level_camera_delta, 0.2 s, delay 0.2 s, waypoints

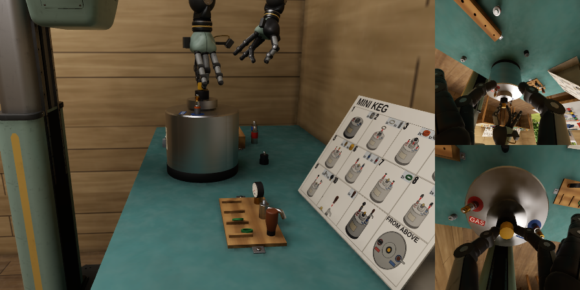R -46 106 1059, -1 100 -1, 33 0 -94, 24, tips 0 -23 145, 23 103 129, 0 19 147, -23 100 132. L 157 43 1301, -26 91 -32, 76 -1 -65, 38, tips 0 29 145, 23 -102 129, 0 -27 147, -23 -103 129. Base. Camera 388, 0 28 96, 100 0 0

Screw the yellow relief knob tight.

R501500499500533500482t500512496i500495504m500484494r500499500 L500500500500500500499t500500500i500500500m500500500r500501501 B501501500
